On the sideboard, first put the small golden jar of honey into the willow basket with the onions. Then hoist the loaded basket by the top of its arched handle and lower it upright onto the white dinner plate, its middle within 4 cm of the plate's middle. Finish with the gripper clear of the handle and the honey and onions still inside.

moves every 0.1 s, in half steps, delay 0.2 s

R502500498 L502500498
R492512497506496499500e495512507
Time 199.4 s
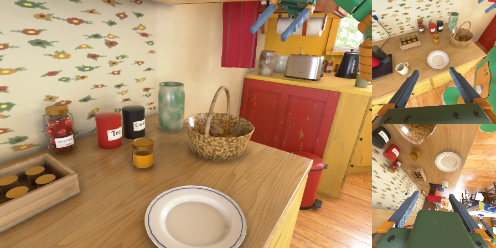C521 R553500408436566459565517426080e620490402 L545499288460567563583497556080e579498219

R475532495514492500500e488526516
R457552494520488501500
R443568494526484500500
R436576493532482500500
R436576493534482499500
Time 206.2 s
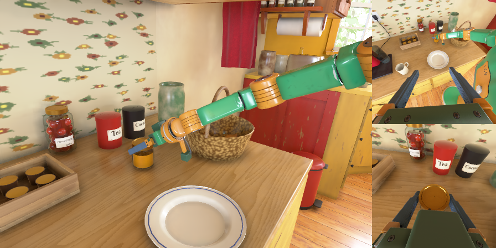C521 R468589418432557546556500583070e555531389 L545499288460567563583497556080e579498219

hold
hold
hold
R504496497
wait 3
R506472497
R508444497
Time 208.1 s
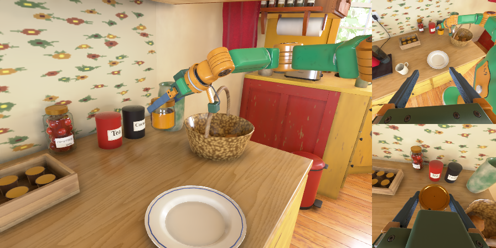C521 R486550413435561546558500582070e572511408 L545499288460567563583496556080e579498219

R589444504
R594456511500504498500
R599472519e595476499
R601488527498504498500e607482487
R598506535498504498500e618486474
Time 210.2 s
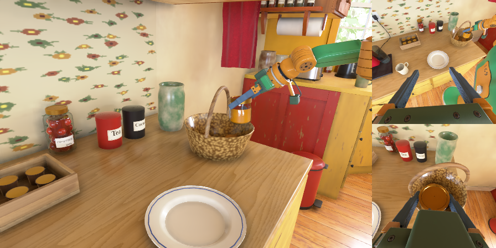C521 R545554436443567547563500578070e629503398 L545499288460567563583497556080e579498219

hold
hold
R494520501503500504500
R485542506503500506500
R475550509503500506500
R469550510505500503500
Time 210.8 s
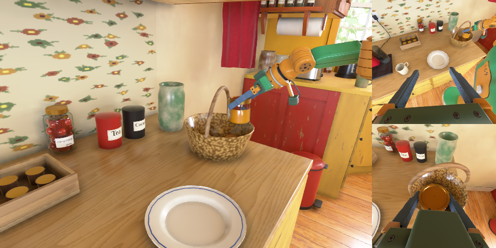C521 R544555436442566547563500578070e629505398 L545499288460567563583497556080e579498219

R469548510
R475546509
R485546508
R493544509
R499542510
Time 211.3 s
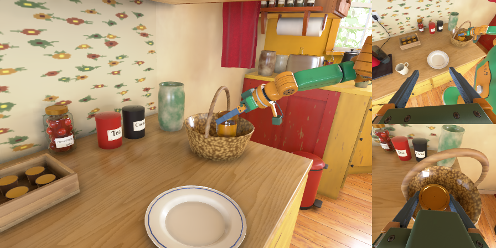C521 R536569441440563549563500578070e621517403 L545499288460567563583497556080e579498219

R499540510
R499534510
R501530508
R501526508
R501522506500500500510
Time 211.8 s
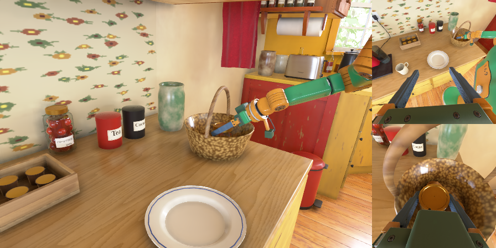C521 R534581444440563549563500578070e616523404 L545499288460567563583497556080e579498219

R502510502
hold
hold
hold
hold
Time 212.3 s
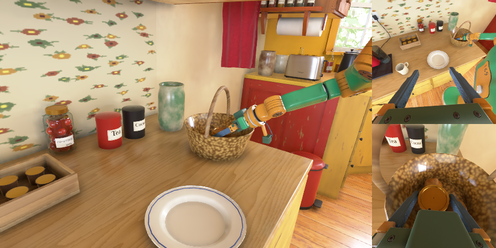C521 R534586446440563549563499578080e615526404 L545499287460567563583497556080e579498219

hold
hold
R507478493
R515456490
R522440485
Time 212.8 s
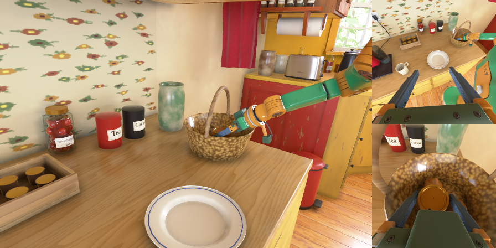C521 R534586446440563549563500578080e614526404 L545499288460567563583497556080e579498219

R528432480
R533428475500502502500
R536428471496502503500
R527442474487506508500
R511460478475510511500e515454490 Le500500500
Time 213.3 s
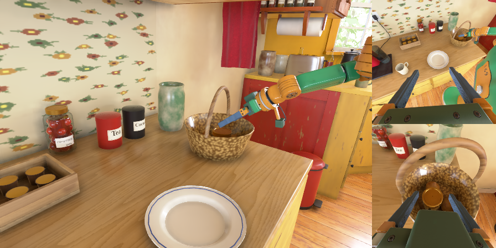C521 R541569440440564549563501577080e623515402 L545499288460567563583497556080e579498219

R499468480470512514500e500454498
R493470481469512512500e500462498
R490468483469514512500e498466498
R488466486470512514500
R489466491470512514500
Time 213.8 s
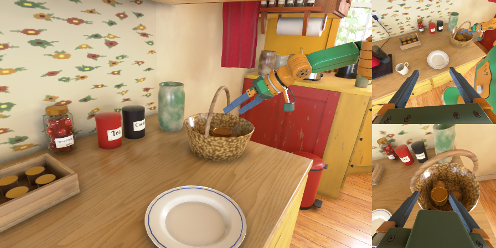C521 R542559435438569538569525568080e627502400 L545499288460567563583497556080e579498219

R490468497470512514500
R490468503468512515500e498492500
R493468507468512515500e502510502
R498468512468512515500e503520504
R502470518467512513480e499524506
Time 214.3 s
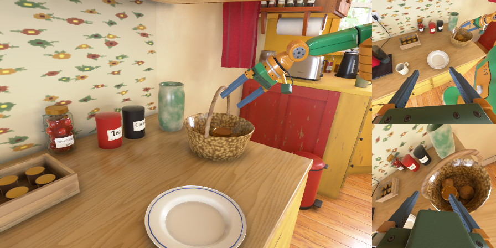C521 R539550434433570525572551548080e625495399 L545499288460567563583497556080e578498219

R505472524467512513500e495528509
R508474527470512514500
R510476531470514514500
R513478535469514512500
R513480535469512512500
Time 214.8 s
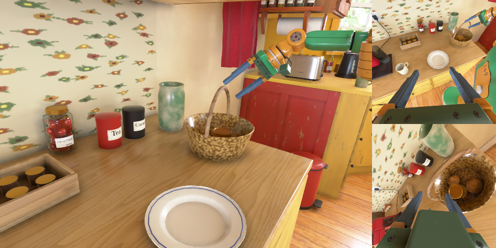C521 R541543441427567512568570521060e625501401 L545499288460567563583497556080e578498219

R510484531469512512500
R507490525469514512500
R503494520471514512500
R500498512477510509500
R499500504485506506500
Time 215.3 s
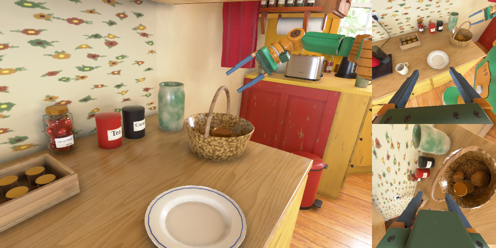C521 R543539449420560501560579490060e619506405 L545499288460567563583497556080e578498219

hold
R500500498498502500500
hold
hold
R482514498
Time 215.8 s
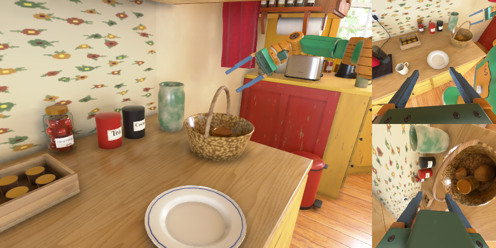C521 R542539451418557498556580480060e617507406 L545499288460567563583497556080e579499219

R462530499
R454536500
R456534500
R462528499
R469522498
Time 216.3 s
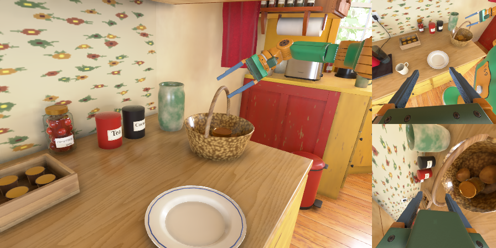C521 R534545451418557498556580480060e612510408 L545499288460567563583497556080e578498219

R486510498
R498502498
hold
R504498497500500500460
R502498498500500500460
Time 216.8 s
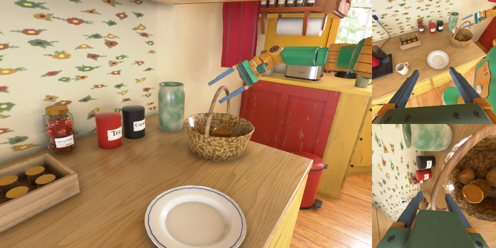C521 R528549451418557498556580480060e608511410 L545499288460567563583497556080e579499219

R502500498502500500460
R502500498502500500474
hold
hold
hold
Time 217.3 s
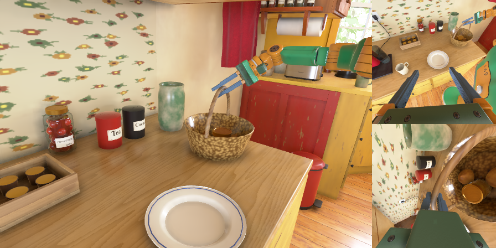C521 R528549451418558499557580481016e608511410 L545499288460567563583497556080e579498219

hold
R501474496496498503500
R500448486496492503500
R492432455497484505500
R489432421498476502500
R488436401498476502500
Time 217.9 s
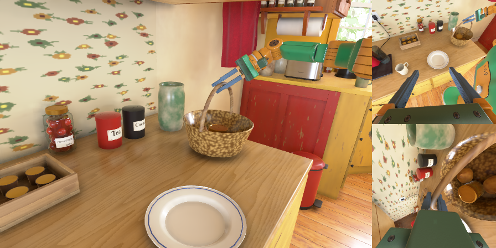C521 R528543449419558495558580483014e607510410 L545499289460567563583497556080e579499219

R485450393498476502500
R483464393498478502500
R482474396498480502500
R482478396498480502500
R484480395498480502500
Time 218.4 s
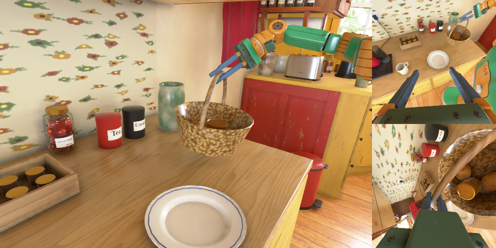C521 R523532423422558478561579495014e612505408 L545499288460567563583497556080e579499219

R483482393500480502500
R483482391500480502500
R483484393498480502500
R484488395498480500500
R484490395500480500500
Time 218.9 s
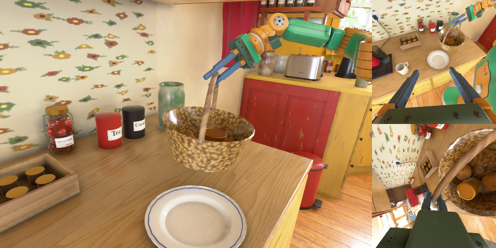C521 R517529395426558465560580506014e612502408 L545499288460567563583497556080e579499219

R483490393500478502500
R483492393498474502500
R485496393498472502500
R486502397498472502500
R487508405498474502500
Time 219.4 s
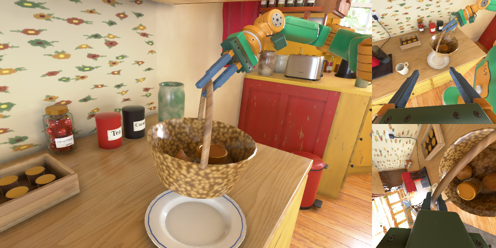C521 R511528367435558450558580518014e601501411 L545499288460567563583497556080e579498219

R491520431
R495526460500496500500
R502516484
hold
hold
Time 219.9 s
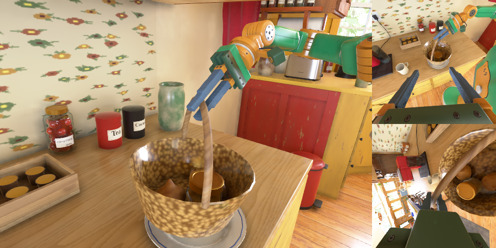C521 R507535348443558442555580526014e586504412 L545499287460567563583497556080e579498219

hold
R516506498498500502500
R528518500
R528524500
R520524501
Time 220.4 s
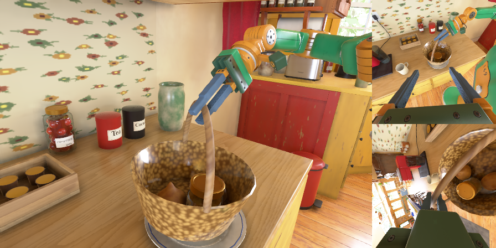C521 R509537348443557441554580525014e587504412 L545499288460567563583497556080e579498219

R510520499
R504514499
R504506499
hold
hold
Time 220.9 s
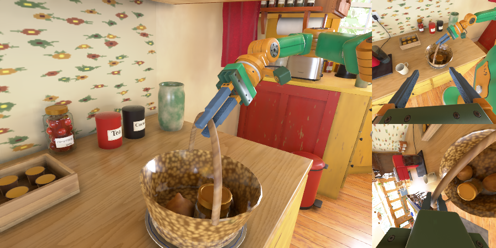C521 R512542349443557441554580525014e590503412 L545499287460567563583497556080e579498219

hold
R504504499500500500540
R504504499500500500540
R506504499500500498540
R506504501500500498540
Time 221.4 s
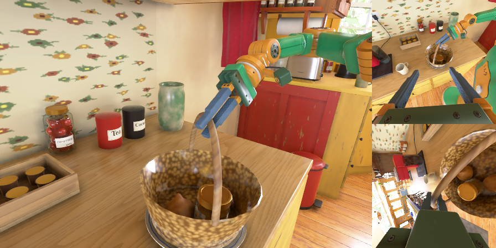C521 R512542348442557441553581526014e590503412 L545499287460567563583497556080e579498219

R506504501500500498540
R504500499500500500521
hold
hold
R504498501
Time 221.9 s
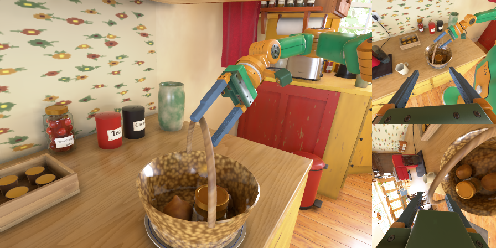C521 R512543349443557441554580526060e590503412 L545499288460567563583497556080e578498219

R516486514
R528470528
R539456537
R546444540
R544434538e559504492
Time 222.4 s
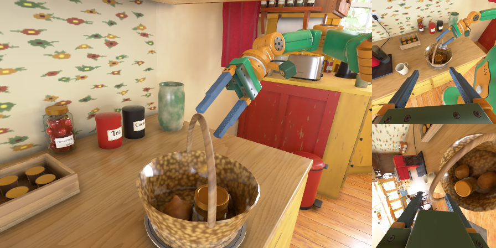C521 R516539353443557442554580526060e595501412 L545499287460567563583496556080e578498219

R539432533498498500500
R530442526
R521458517
R511478509
hold
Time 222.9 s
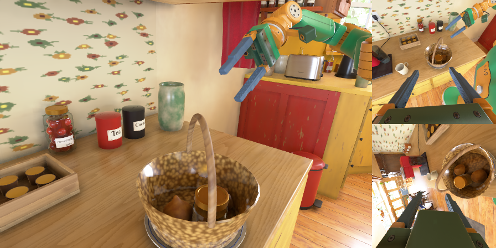C521 R526522363443557441554580526060e609500409 L545499288460567563583496556080e578498219

hold
hold
hold
hold
R504500499
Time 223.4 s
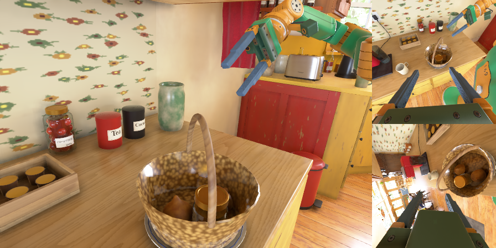C521 R526521363443557441554580526060e609501409 L545499287460567563583497556080e578498219

hold
hold
R502500500
hold
hold
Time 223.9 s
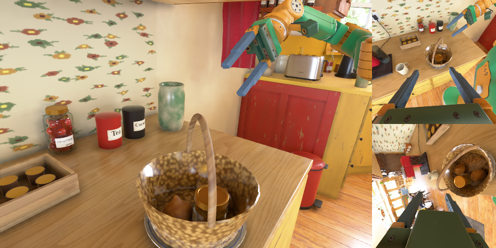C521 R527521363443557441554580526060e609501409 L545499287460567563583497556080e578498219

done
